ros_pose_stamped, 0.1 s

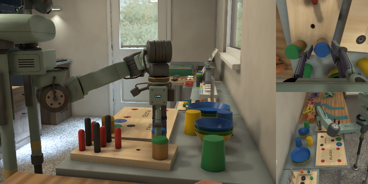R 604 -250 70, 0 0 -100, 18 98 0, 56. Base. Camera 501 -1107 351, 5 98 -18, 100 -5 -1
pose: {position: {x: 0.6039, y: -0.2502, z: 0.0704}, orientation: {x: -0.088, y: -0.996, z: 0.001, w: 0.000}}
gripper: {position: 0.0564}
base: {forward: 0.0000, left: 0.0000, turn_left: 0.000}

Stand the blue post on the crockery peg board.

pose: {position: {x: 0.6040, y: -0.2506, z: 0.0707}, orientation: {x: -0.088, y: -0.996, z: 0.001, w: 0.000}}
gripper: {position: 0.0355}
